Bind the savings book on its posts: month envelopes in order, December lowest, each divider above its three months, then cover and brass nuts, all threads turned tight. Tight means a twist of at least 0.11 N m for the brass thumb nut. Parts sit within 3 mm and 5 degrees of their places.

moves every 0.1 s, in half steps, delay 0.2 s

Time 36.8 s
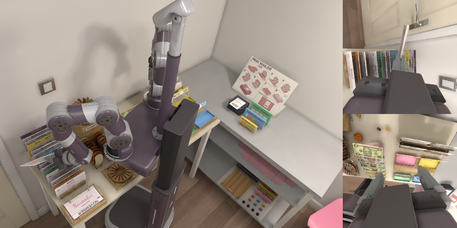C545 R508762597500600500544500590094e512651554 L390787443416547526475423559003e424697413

L568548477529518505500
L569546481531520501500
L571548480529522495500
L574550474527522492500
L576552468525520490500
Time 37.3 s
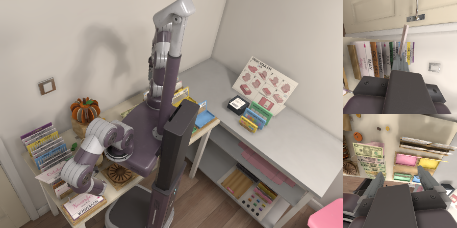C545 R508762596500600500544500590094e512651554 L409800434418530549489408537003e451720383

L577554459523520490500
L574556449518516491500
L564552442514512492500
L546542448508508494500
L529530459503504498500
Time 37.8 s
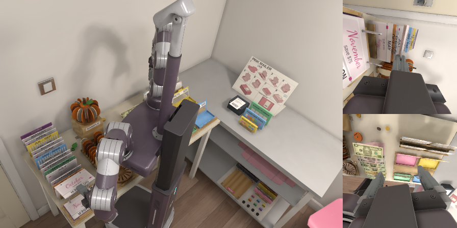C545 R509762596500600500544500590094e512651554 L429814423429521568487402517003e472736374

L514518476
hold
hold
hold
hold
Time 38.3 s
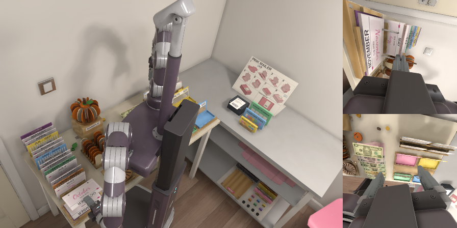C545 R509762596500600501544500590094e512651554 L435820416432520570487402515003e476740373

hold
L497498500
L496498498
hold
hold
hold
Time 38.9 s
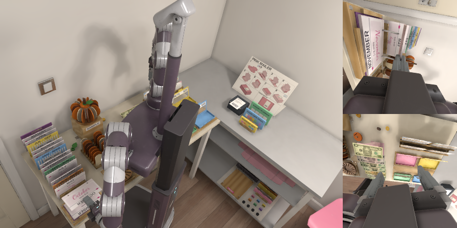C545 R509762596500600501544500590094e512651554 L435820416432521570486402515003e475740373

L500502500
L500506500
L500510500
L500510503
L500510503
L498510501
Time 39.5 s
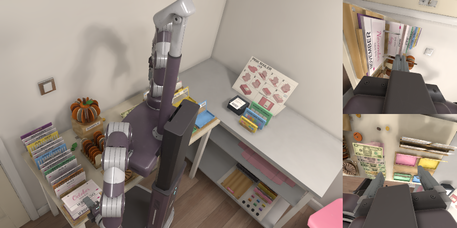C545 R509762596500600501544500590094e512651554 L435821416432520570486402515003e476742373

L500510500
L500512500
L498512501
L498510501
L498510501
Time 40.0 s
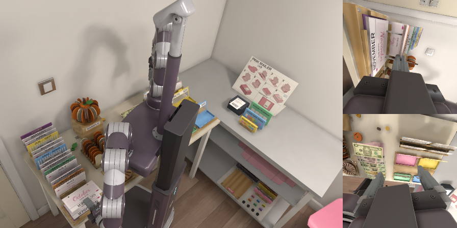C545 R509762596500600500544500590094e512651554 L435824416432520570487402515003e476744374

L500510500
L500510500
L498510501
L498510501
L500510500
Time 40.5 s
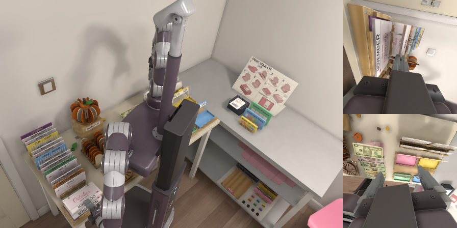C545 R509762596500600500544500590094e512651554 L435828416432520570486402515003e475748374

L500510500
L498510501
L498510501
L500512500
L500512500
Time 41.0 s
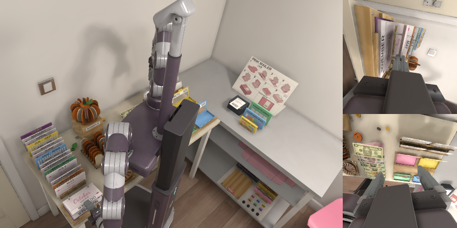C545 R509762596500600500544500590094e512651554 L435831416432520570486402515003e475751375

L498510501
L498510501
L500510500
L500510500
L500510503
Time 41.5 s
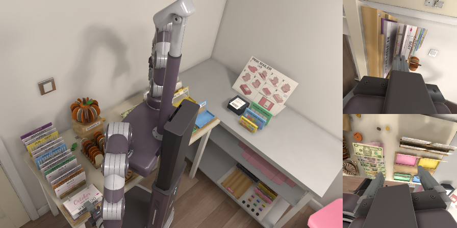C545 R509762596500600500544500590094e512651554 L435834416432520570486402515003e475754376

L498510501
L500508500500500500510
L500504500500500500509
hold
hold
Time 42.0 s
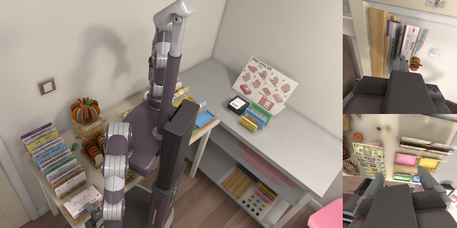C545 R509762596500600500544500590094e512651554 L435837416432520570487402515013e475757377

hold
hold
hold
L500500503
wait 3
L508496494
L516494485
L521492478
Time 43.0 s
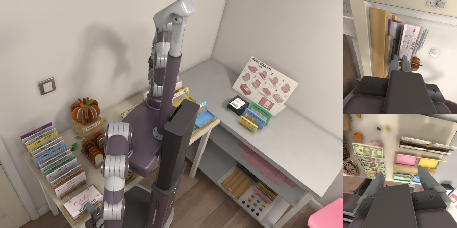C545 R508762596500600500544500590094e512651554 L436837415432520570486402515012e476756377

L519490482
L501476504499500498500
L481456531496500498500
L460432549490496500500
L442414559486492501500
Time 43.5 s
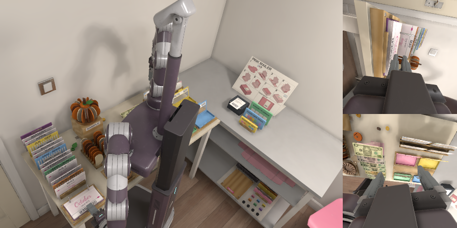C545 R509762596500600501544500590094e512651554 L437831415432522570486402517012e478750375

L428408557478486502500
L420412550471482502500
L420424538467478503500
L425436524463478501500
L433448515460478498500
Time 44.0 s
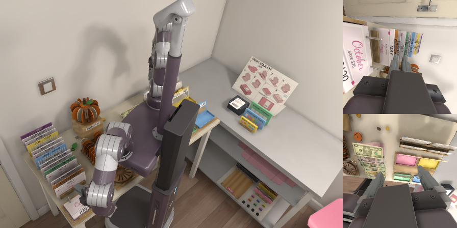C545 R509762596500600501544499590094e512651554 L420810428424534556483407534012e465727376

L442460510459478494500
L452472507462482487500
L463482509464484480500
L475494517466488473500
L486504524471492467500
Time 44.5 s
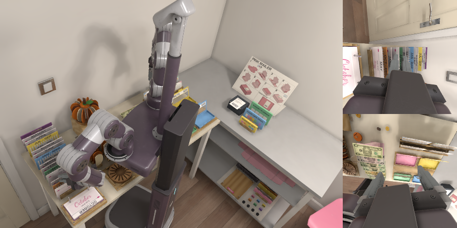C545 R508762597500600501544499590094e512651554 L403799431421558522466430563012e434701401

L495516529479494461500
L504524530484494457500
L511532530488496456500
L518538529492498455500
L520542525494500454500
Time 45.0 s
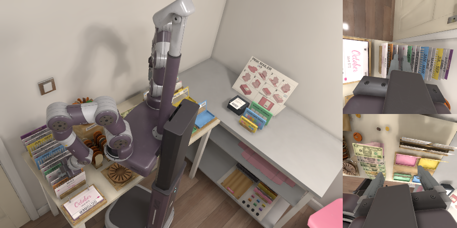C545 R508762597500600500544500590094e512651554 L402804439448585504442461571012e419687434

L519544524494500454500
L515544522497500454500
L509542518500500454500
L503532513500502464500
L499522506500502477500
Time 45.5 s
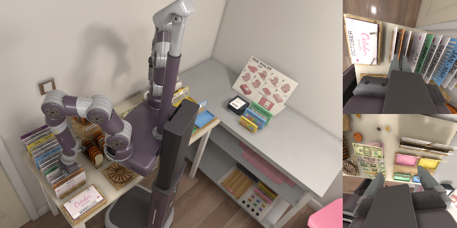C545 R508762597500600500544500590094e512651554 L406816446488599500431492572012e412690445

L500510500500500487500
hold
hold
hold
hold
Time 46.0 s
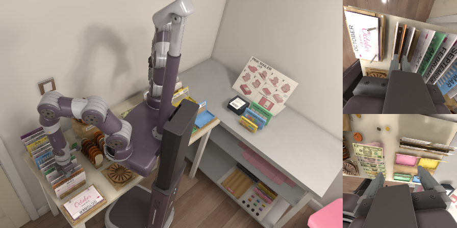C545 R508762597500600500544500590094e512651554 L406819447500600500431500572012e409693446

hold
L503500498
hold
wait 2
L502516499
L502532499
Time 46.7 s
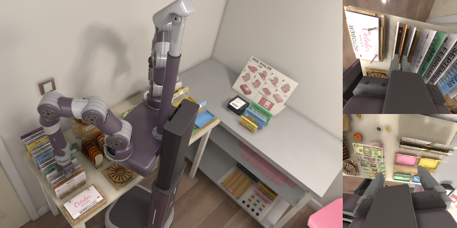C545 R508762597500600500544500590094e512651554 L406820447500600500431500573012e409693446

L500534500
L500528500
L502520499
L502510499500500500488
L502504499
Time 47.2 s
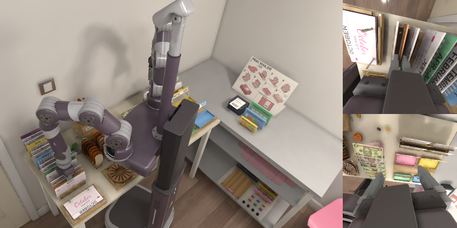C545 R508762597500600500544500590094e512651554 L406828447500600500431500573012e406701446

L500502500
hold
L502502499
hold
hold
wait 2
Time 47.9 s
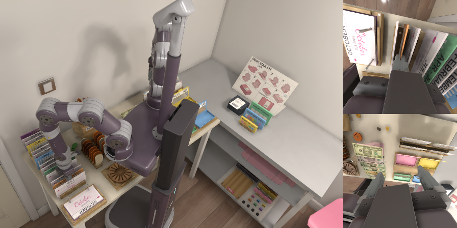C545 R508762597500600500544500590094e512651554 L406828447500600500431500572002e406701446

L502484499
L502464499
L502442499
L502426499
Re500502500 L502416499e532420498
Re500504500 L500414497501500502500e529420498
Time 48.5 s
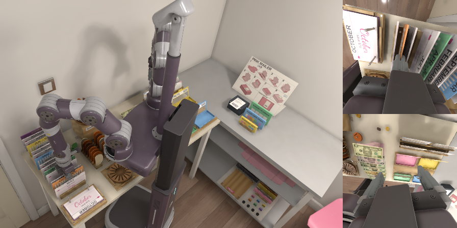C545 R508762597500600500544500590094e512651554 L406819447500600500431500573002e410690446

L493422498501500507500
L485434497500500516500
L481442492500500526500
L476448486500500533500
L474458477499500537500
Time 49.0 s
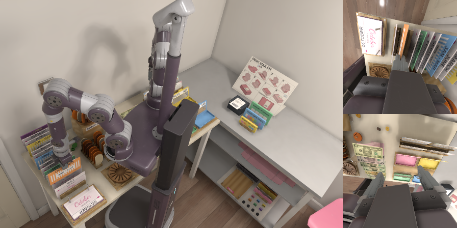C545 R508762597500600500544500590094e512651554 L404798446490600500432493573002e422671445

L474468470500498538500
L476478466500498538500
L479486463499500537500
L482492461500500538500
L486496460501500540500
